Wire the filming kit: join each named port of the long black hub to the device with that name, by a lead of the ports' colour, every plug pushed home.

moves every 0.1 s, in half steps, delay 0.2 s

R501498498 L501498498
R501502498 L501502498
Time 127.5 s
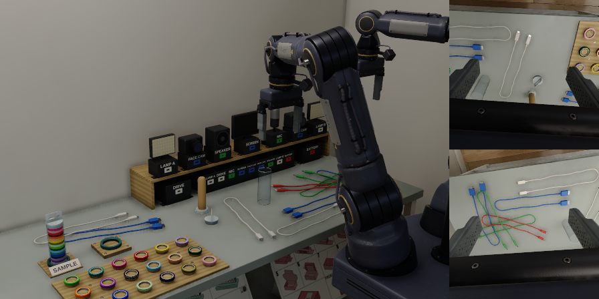C520 R604605653500600500418500443110e673549615 L538616606500600500418500443110e554548530

R501514498e500514500 L501514498e500514500
R501528498e500530500 L501528498e500530500
R501540498e500542500 L501540498e500542500
R501550498e500544500 L501550498e499544502
R502550497e500544500 L502550497e499544502
R502546497e500544500 L501546498e500544500
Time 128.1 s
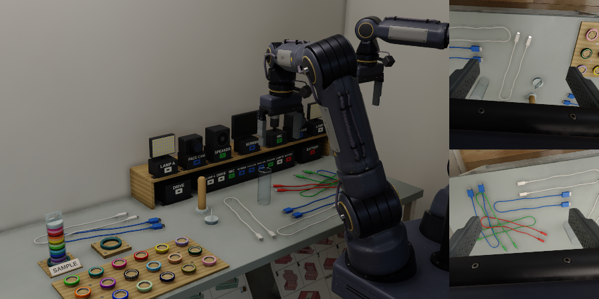C520 R604612653500600500418500443110e673556615 L538623606500600500418500443110e554555530

R501542498e499544502 L501542498e500544500
R501540498e499542502 L501540498e500542500
R501538498e499542502 L501538498e500542500
R501542498e500544500 L501542498e500544500
R501542498e499544502 L501542498e500544500
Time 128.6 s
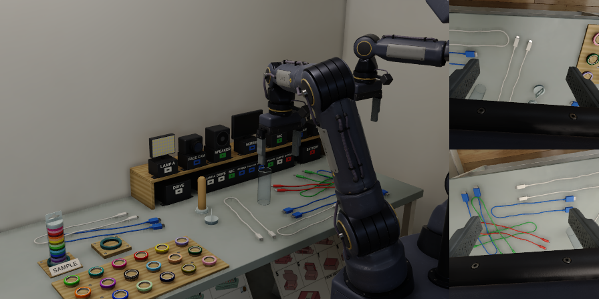C520 R604624653500600500418500443110e673568615 L538635606500600500418500443110e554567530

R501544498e500544500 L501544498e500544500
R501540498e500542500 L501540498e500542500
R501536498e500542500 L501536498e500542500
R501526498e500540500 L501526498e501540498
Re500524500
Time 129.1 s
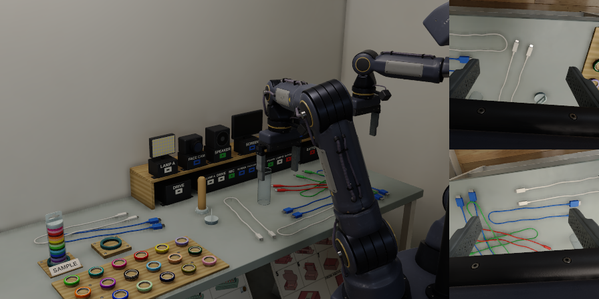C520 R604636653500600500418500443110e673579615 L538647606500600500418500443110e554578530

hold
hold
hold
hold
hold
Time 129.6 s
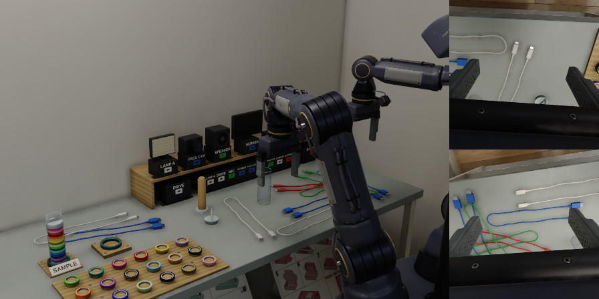C520 R604638653500600500418500443110e673582615 L538649606500600500418500443110e554581530

B505494501
B515484504
B526473507
B534464509
B538460510
B538461510
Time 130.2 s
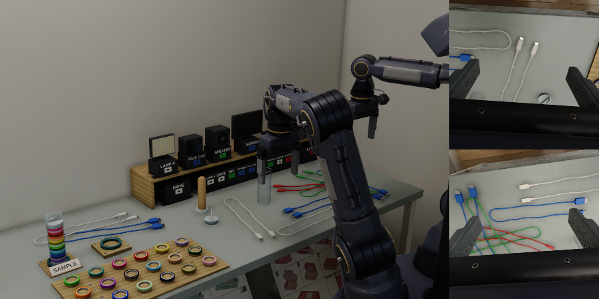C520 R605638663500600500419500442110e674582629 L539649615500600500419500441110e557581542

B534465509
B525474507
B515484504
hold
hold
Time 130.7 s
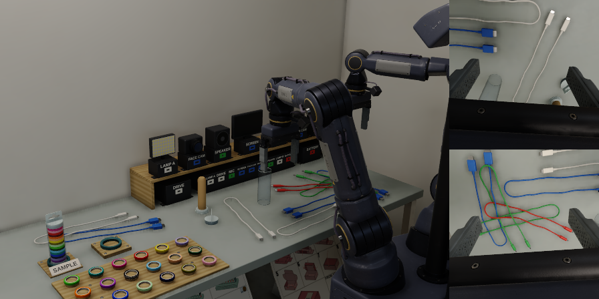C520 R606638687500600500421500439110e676582652 L542649637500600500421500439110e561581561

R499498494
hold
hold
hold
hold
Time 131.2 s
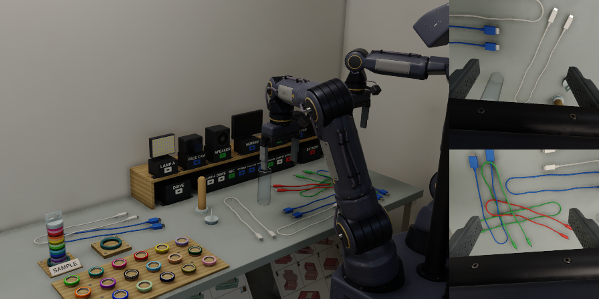C520 R606638686500600500421500439110e676582652 L542649637500600500421500439110e561581562

L498502513503500502464
L494506533507500505500
L487514561512500511500
L481520584517500514500
L477524603521500515500
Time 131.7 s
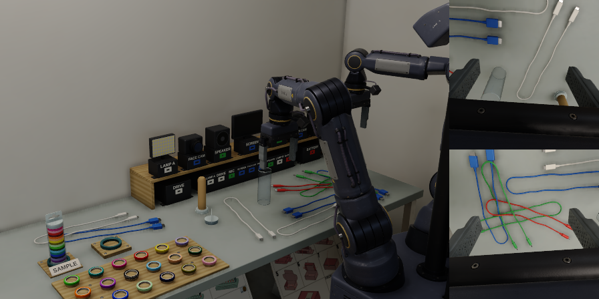C520 R606638687500600500421500439110e676582652 L540651644496600504421500439095e560581566

L476524612523500516500
L475524609524500519500
L479520597522500518500
L484514572516500511500
L490508546512500508500
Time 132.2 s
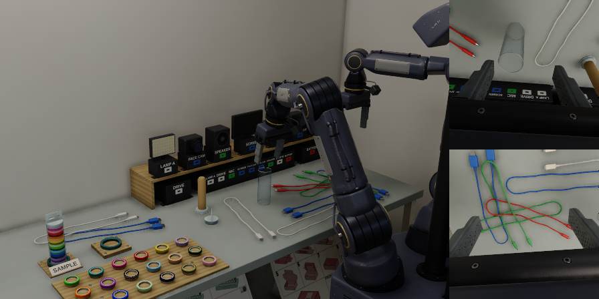C520 R606638687500600500421500439110e676582652 L534657671482596522421500439074e559585583

L495504521
L499500504
hold
hold
hold
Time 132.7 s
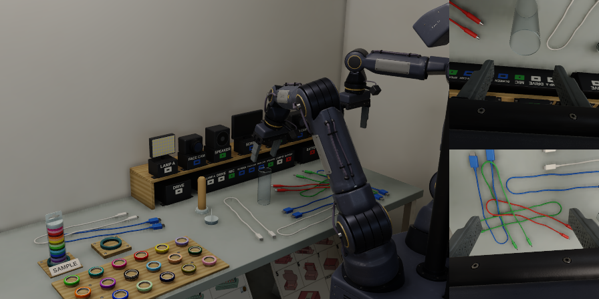C520 R606638687500600500421500439110e676582652 L533658677479594527421500439074e559586586

hold
hold
L502498497
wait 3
L501510498
L501526498
L501544498
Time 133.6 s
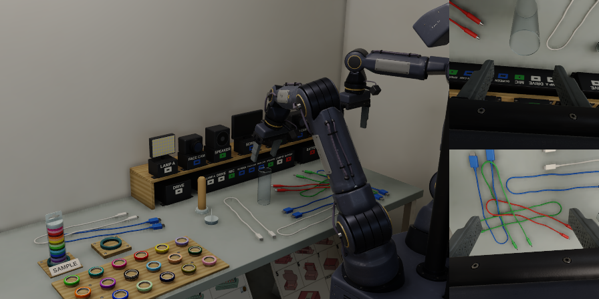C520 R606638687500600500421500439110e676582652 L533659677479594527421500439074e559586586

L502552501
L503556499
L501556498500500500497
L499546497
L501534498500500500496
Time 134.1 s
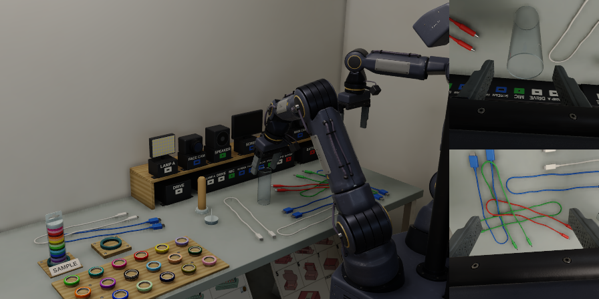C520 R606638687500600500421500439110e676582652 L533673677479594527421500439074e558588590

L501516498
L501504498
L501498498502500501497
hold
L501498498500500500497
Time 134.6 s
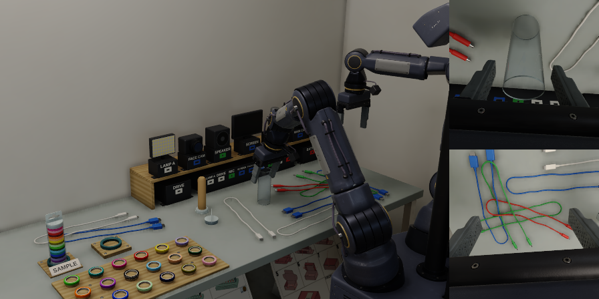C520 R606638687500600500421500439110e676582652 L533677677479594527421500439067e558588592

hold
L501498498500500500497
hold
L501498498500500500497
hold
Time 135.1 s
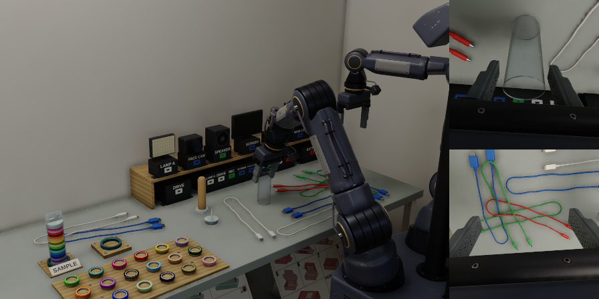C520 R606638687500600500421500439110e676582652 L533677677479594527421500439061e558588592

L500498500500500500497
hold
L501500498500500500497
hold
L499498497500500500497
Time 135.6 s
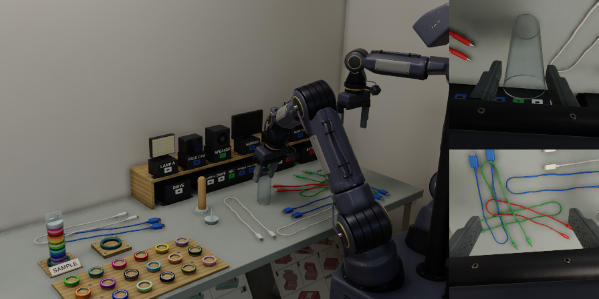C520 R606638687500600500421500439110e676582652 L533677678479594527421500439052e558588592

hold
L501498498500500500497
hold
L501498498502500501497
hold
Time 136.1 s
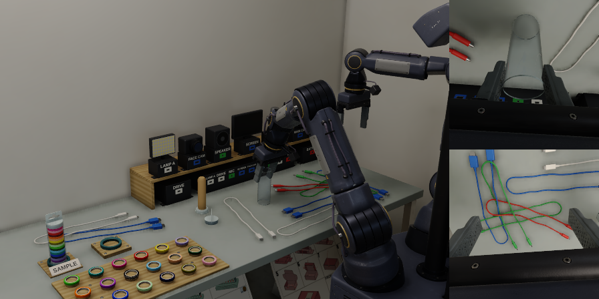C520 R606638687500600500421500439110e676582652 L533677677479594526421500439046e558588592

L501498498500500500497
hold
hold
L499500497501500498496
L499498497501500498509
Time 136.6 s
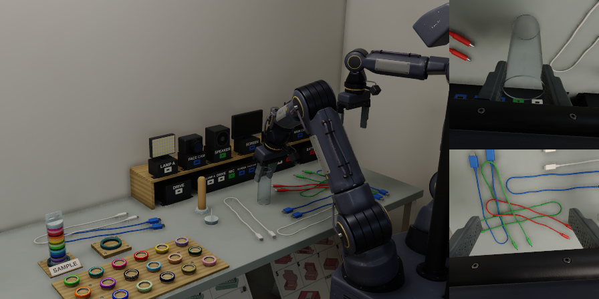C520 R606638687500600500421500439110e676582652 L533677678479594527421500439043e558588592

L501498498
hold
hold
hold
L499484497
L499466494
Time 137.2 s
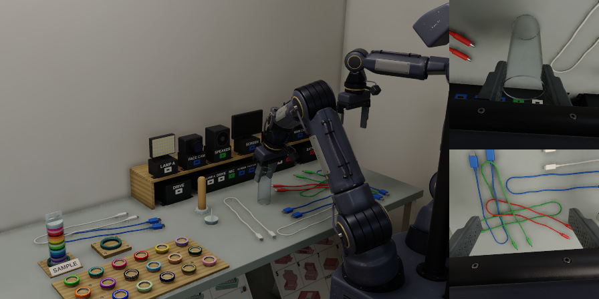C520 R606638687500600500421500439110e676582652 L533677678479594527421500439043e558588592

L495452472
L487450445
L477464414
L470486392
L467498382
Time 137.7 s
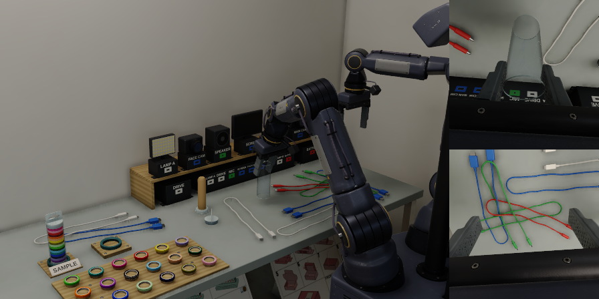C520 R606638687500600500421500439110e676582652 L531668670479594527421501439043e558584579

L466500377
L468500381
L468500378499500502500
L467498380
L468498381
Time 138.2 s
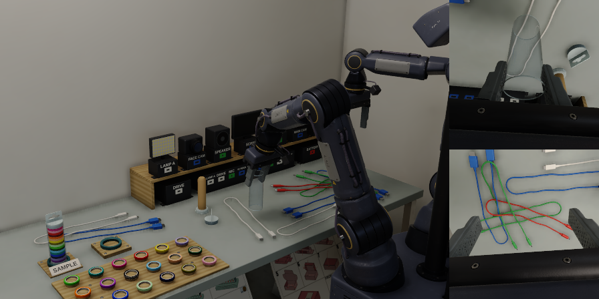C520 R606638687500600500421500439110e676582652 L522667639479594528421501439043e561581554

L470498382
L468498378
L468498381
L469502386
L475514400
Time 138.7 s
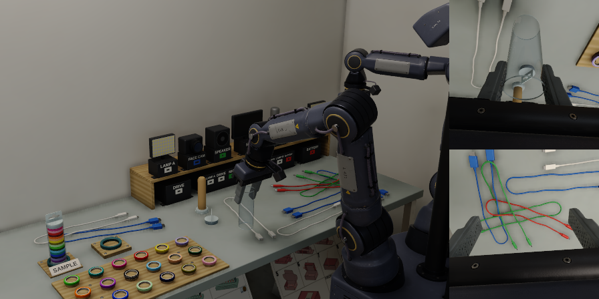C520 R606638686500600500421500439110e676582652 L513667608479594528421500439043e572583533

L478528419
L485538451
L495540482
L501532498
L503520499
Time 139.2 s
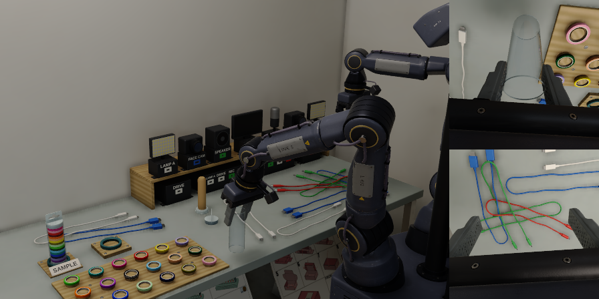C520 R606638686500600500421500439110e676582652 L508674588479594527421500439043e576583530

L503508499
hold
hold
L501500498500500500523
hold
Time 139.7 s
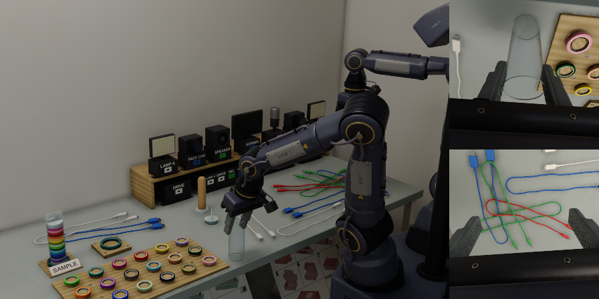C520 R606638686500600500421500439110e676582652 L508677588479594527421500439043e574583532

hold
hold
hold
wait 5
L502492501
L502478501
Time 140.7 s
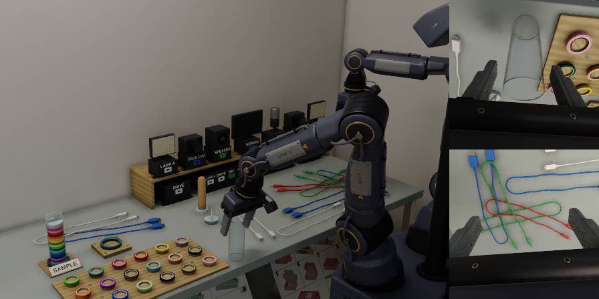C520 R606638686500600500421500439110e676582652 L508678588479594527421500439066e574583532

L502458501
L502440501
L499430512
L494426530
L487440554
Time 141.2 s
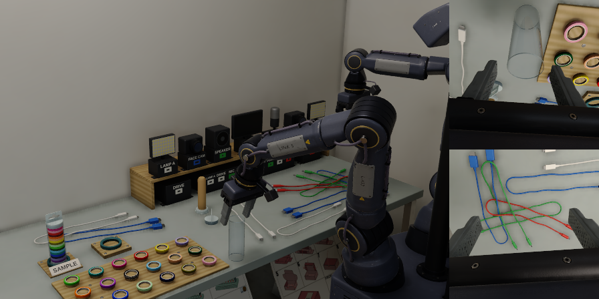C520 R606638686500600500421500439110e676582652 L508666589479594527421500439066e578584528

L479460580
L475482599
L472496607
L473502610500500500490
L471502609
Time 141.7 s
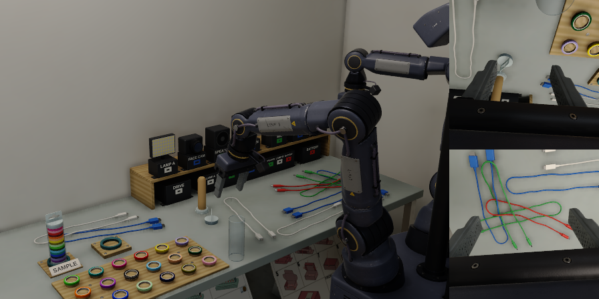C520 R606638687500600500421500439110e676582652 L502657610479594527421500439066e567581541

L470502610
L470504610
L467504608
L458502602
L453500596
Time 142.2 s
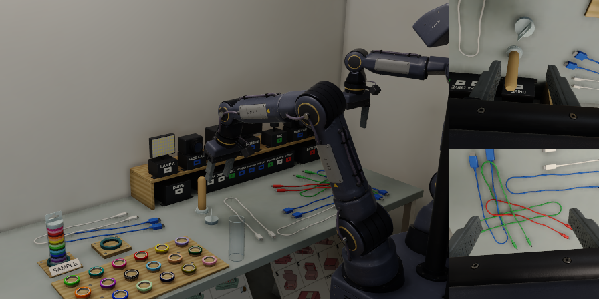C520 R606638687500600500421500439110e676582652 L493658639479594526421500439056e554584565

L452500583e467536587
L458498564
L470498543
L482498522502500501500
hold
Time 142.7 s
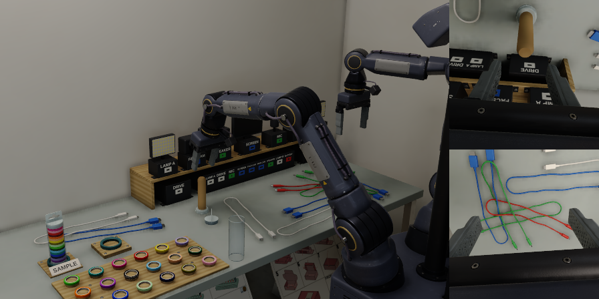C520 R606638687500600500421500439110e676582652 L482659659479594526421500439056e546592585

hold
hold
L501498498
L501504498
L500516500
L500534500
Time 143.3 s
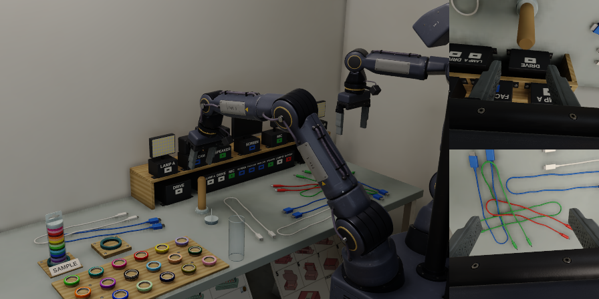C520 R606638687500600500421500439110e676582652 L481659660479594527421500439056e545593586

L500548500
L501554498
L501556498
L501550498502500501497
L501542498
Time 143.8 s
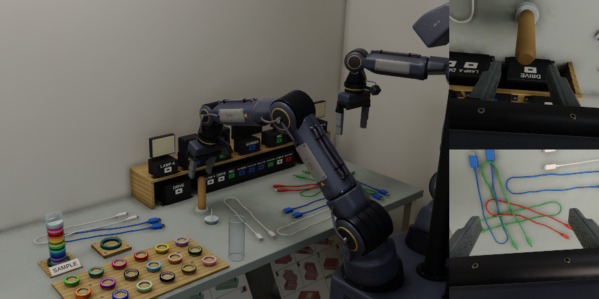C520 R606638687500600500421500439110e676582652 L481670661479594527421500439056e543595588

L501524498
hold
L501500498500500500497
hold
L503498499500500500497
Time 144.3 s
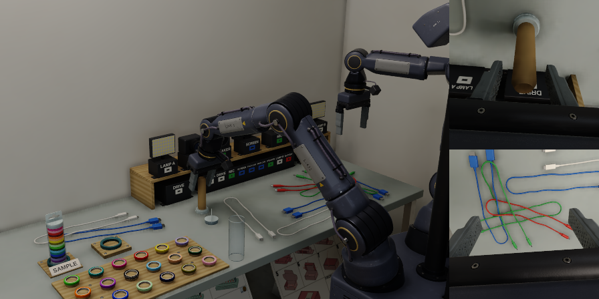C520 R606638687500600500421500439110e676582652 L481677660479594527421500439050e542596588

hold
L501498498500500500497
hold
L501498498500500500497
hold
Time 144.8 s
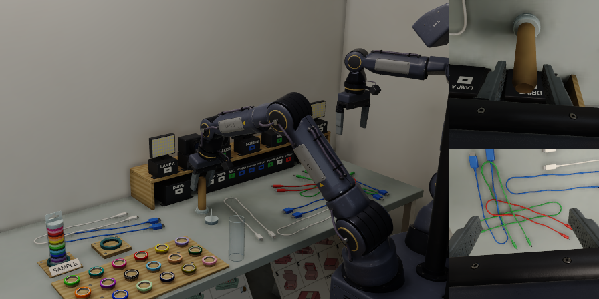C520 R606638687500600500421500439110e676582652 L481677660479594527421500439044e542596589

L501498498500500500497
L501498498
L501498498500500500497
hold
L503498499500500500497
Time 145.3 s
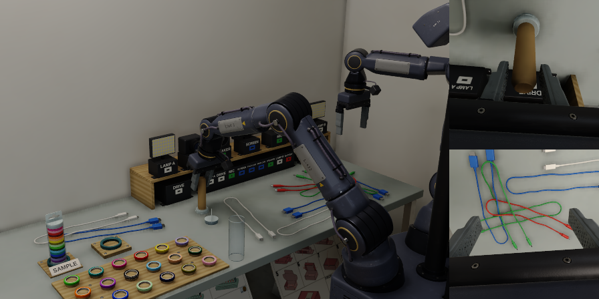C520 R606638687500600500421500439110e676582652 L481677660479594527421500439035e542596589

hold
L501498498500500500497
hold
L501498498500500500497
hold
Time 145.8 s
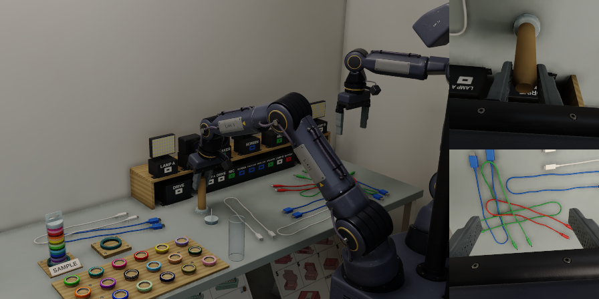C520 R606638687500600500421500439110e676582652 L481677660479594527421500439029e542596589

L501498498500500500497
hold
L501498498502500501497
hold
L503498499500500500500
hold
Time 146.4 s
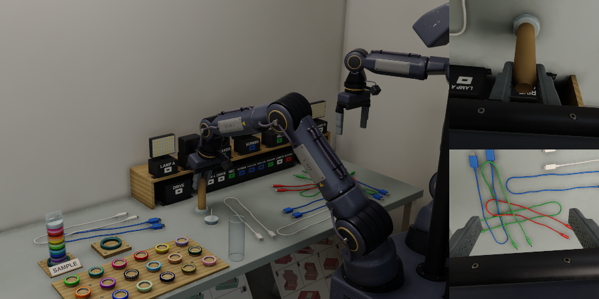C520 R606638687500600500421500439110e676582652 L481677660479594528421500439026e542596588

hold
hold
hold
L501484498
L501466498
L501442498
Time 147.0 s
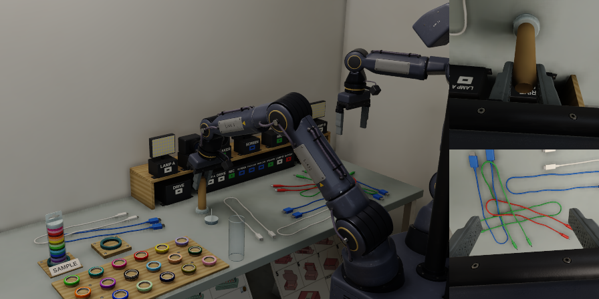C520 R606638687500600500421500439110e676582652 L481676660479594527421500439026e542596588

L503426492
L506420477
L511420456
L518438428
L523462404
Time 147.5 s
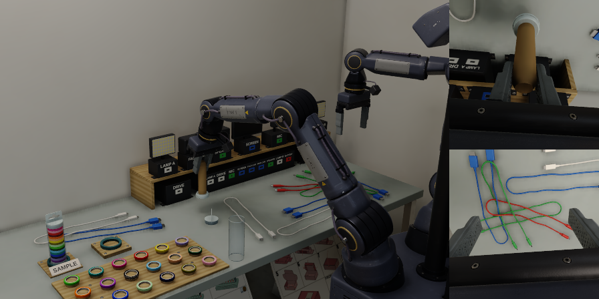C520 R606638687500600500421500439110e676582652 L482659656479594527421500439026e546591582

L526482389
L527492380
L528498378
L529500381
L528504386
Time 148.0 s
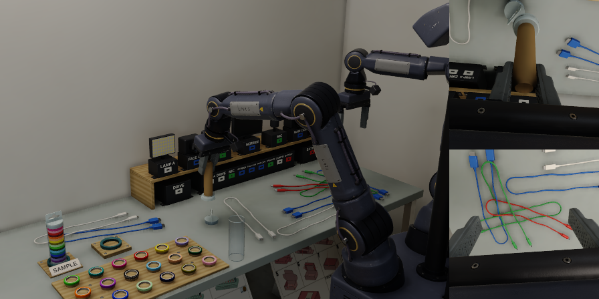C520 R606638686500600500421500439110e676582652 L489654628479594528421500439026e556583558

L527512387
L523538411
L514562444
L508576471
L502574490
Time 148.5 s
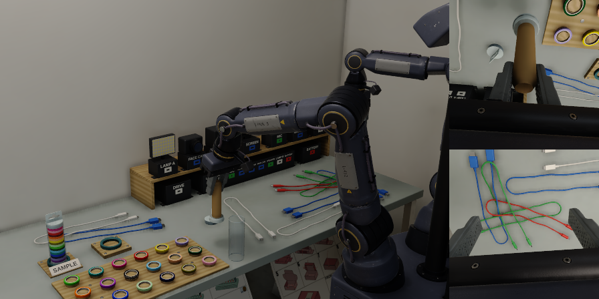C520 R606638686500600500421500439110e676582652 L494661603479594528421500439026e566581543

L502564497
L503550499
L501530498
L501520498
hold
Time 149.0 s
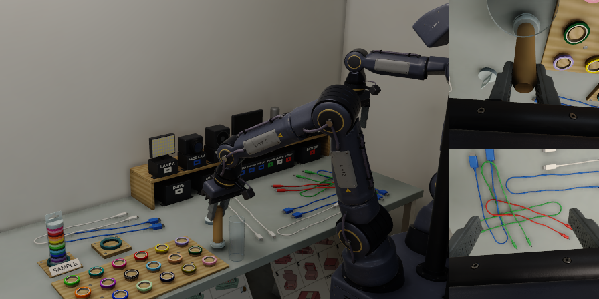C520 R606638686500600500421500439110e676582652 L494677602479594527421500439026e562582547

L503502499
hold
hold
L501498498
hold
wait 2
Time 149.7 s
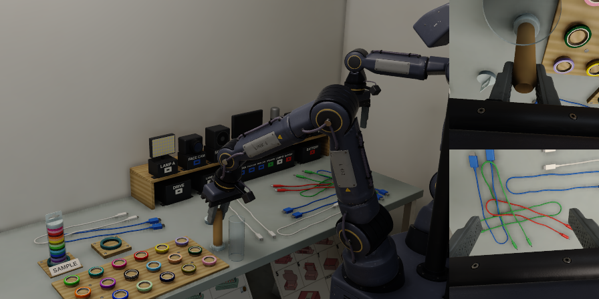C520 R606638687500600500421500439110e676582652 L494677602479594527421500439026e562582548

L501498498500500500522
hold
hold
hold
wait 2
R498500496500496500460
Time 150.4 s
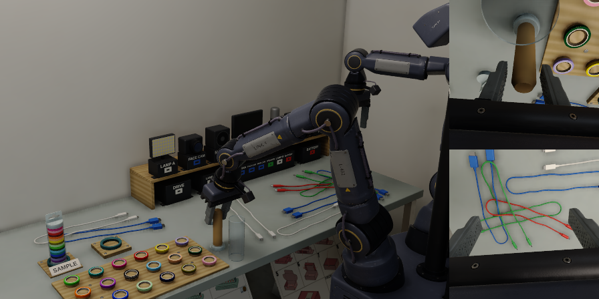C520 R606638686500600500421500439110e676582652 L494677602479594527421500439048e562582548

R490506490502488501460
R476514479505476503460 L502494501
R457524463507462507500 L503482499
R444530451508448510500 L503466499
R432536441506436512460 L503444499
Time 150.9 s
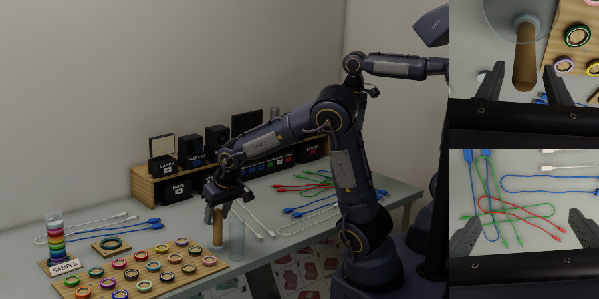C520 R601641682498600503432500427097e675582652 L494676602479594527421500439048e562582547

R427538437505430513460 L503428499
R423536435505430513460 L506418499
R426530434504432515460 L522422500
R425524433501430516460 L553428500498500499500
R425520433500430517474 L584434502
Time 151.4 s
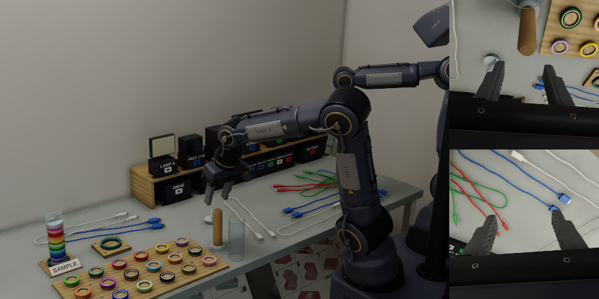C520 R581650666485599502485500401053e667583655 L496658602479594527421500439048e568581540

R421518431497428518500 L603438503497500498500
R424518430496430517500 L604446501
R425518433493430514500 L598452502497500498500
R427516433491430513500 L582460501
R427518433491430513500 L560472500
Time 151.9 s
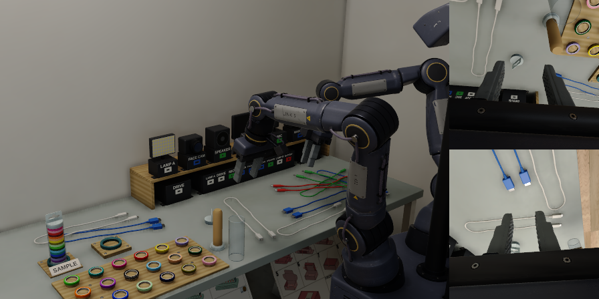C520 R561656649475596486547500412027e653588662 L519643603480595525421500439048e578585525

R429524434489430512500 L536484501499502497500
R433532439488430511500 L519492501
R438542445486430510500
R443554449484430509500
R448562452484430506500
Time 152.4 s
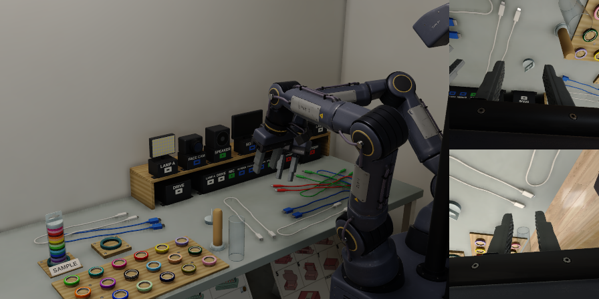C520 R542663633483591462591499458027e629603670 L528639603481595525421500439048e580586522

R448568452485430504500
R452566457486434503500
R455564459487436501500
R464554468490448500500
R474540477493462500500
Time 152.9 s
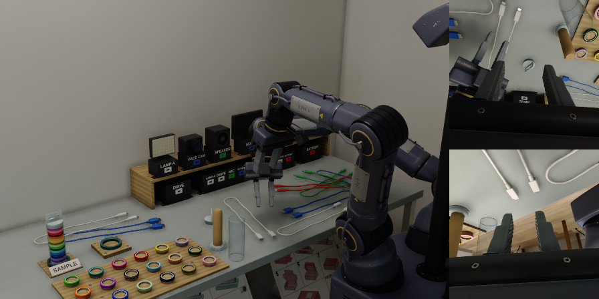C520 R529680621510584447598500518027e601629663 L528639603481595525421500439048e580586522

R486522488496478499500
R495508494498490499500
hold
hold
hold
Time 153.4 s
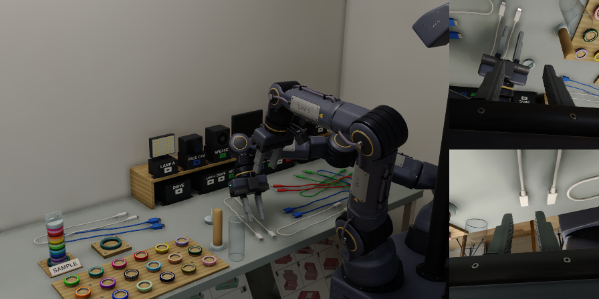C520 R525686618522582447593500537027e590641649 L528639603481595525421500439048e580586522

hold
hold
R504496501 L504498501
hold
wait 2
R506508495
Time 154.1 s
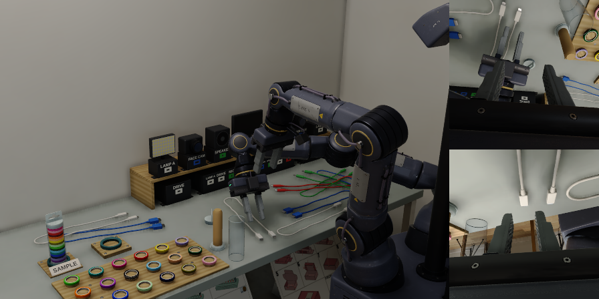C520 R525686618521582447593500537027e591641650 L528639603481595525421500439048e580586522

R509518487
R511530481499500502500
R511536481
R510534485
R507524490
